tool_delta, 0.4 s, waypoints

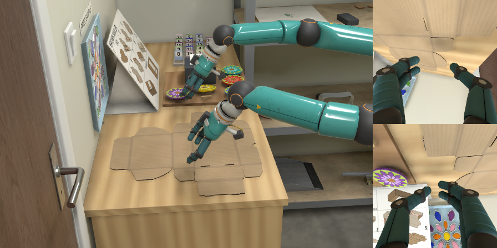R -33 712 1516, -56 83 -2, 1 -1 -100, 13, tips 0 -16 146, 12 15 146, -12 15 146. L -11 709 1149, -54 80 28, -16 23 -96, 60, tips 0 39 146, 12 -38 146, -12 -38 146. Base. Camera 801, -2 48 88, 100 4 0

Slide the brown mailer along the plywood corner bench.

R499500499500500500501i500500500m500500500 L499503499499501500501t500500500i500500500m500500500 B500500500
